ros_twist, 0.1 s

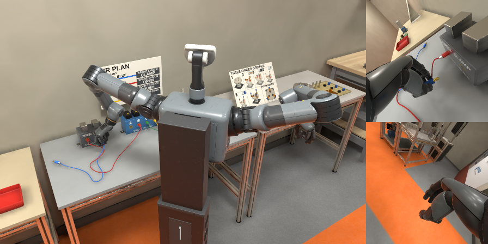R 326 -467 253, 5 -1 -100, -36 -93 -1, 30, tips 17 23 123, 26 70 124, 6 70 124, -13 40 66. L 207 609 67, 6 2 -100, 80 -60 3, 8, tips 17 -35 123, 25 -60 125, 6 -60 124, -14 -43 57. Base. Camera -995 -293 1075, 81 27 -52, 32 -95 0

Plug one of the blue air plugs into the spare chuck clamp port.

right_twist: {linear: {x: 0.000, y: 0.000, z: 0.000}, angular: {x: 0.00, y: 0.00, z: 0.00}}
right_gripper: {position: 0.030}
right_thumb: {thumb_x: 0.000, thumb_y: 0.000, thumb_z: 0.000}
right_index: {index_x: 0.000, index_y: 0.000, index_z: 0.000}
right_middle: {middle_x: 0.000, middle_y: 0.000, middle_z: 0.000}
right_ring: {ring_x: 0.000, ring_y: 0.000, ring_z: 0.000}
left_twist: {linear: {x: 0.041, y: 0.045, z: -0.006}, angular: {x: 0.00, y: 0.00, z: 0.00}}
left_gripper: {position: 0.000}
left_thumb: {thumb_x: 0.000, thumb_y: 0.000, thumb_z: 0.000}
left_index: {index_x: 0.000, index_y: 0.000, index_z: 0.000}
left_middle: {middle_x: 0.000, middle_y: 0.000, middle_z: 0.000}
left_ring: {ring_x: 0.000, ring_y: 0.000, ring_z: 0.000}
cmd_vel: {linear: {x: 0.000, y: 0.000}, angular: {z: 0.00}}
